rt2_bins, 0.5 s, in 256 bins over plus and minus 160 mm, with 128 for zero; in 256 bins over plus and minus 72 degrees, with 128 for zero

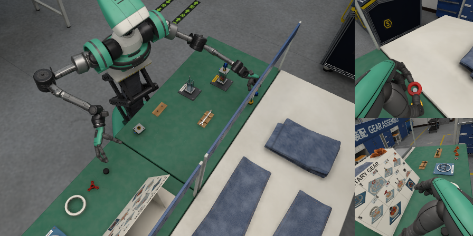R 525 -448 271, 70 26 -67, 34 -94 -2, 96, tips 15 -12 123, 21 106 124, 4 106 125, -13 107 122, -28 104 102. L 670 507 137, 51 -11 -85, -16 -99 4, 15, tips 17 -25 107, 18 -67 108, 6 -44 67, -10 -41 60, -21 -40 55. Base. Camera 1215 -637 1574, -41 36 -84, 65 76 2

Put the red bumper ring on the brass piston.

0 128 128 128 128 128 128 0 128 128 128 128 128 128 128 128 128 128 128 128 128 128 128 128 128 107 128 128 128 223 128 128 128 128 128 128 128 128 128 128 128 128 128 128 128 128 128 128
